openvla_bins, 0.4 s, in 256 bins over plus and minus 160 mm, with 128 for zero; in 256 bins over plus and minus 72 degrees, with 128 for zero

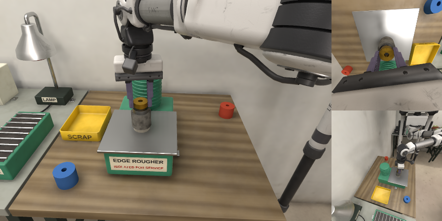R -67 -22 569, -2 84 55, -99 7 -14, 36. Base. Camera 480, 2 -83 -55

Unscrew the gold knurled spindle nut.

128 128 128 128 128 128 112 128 128 128
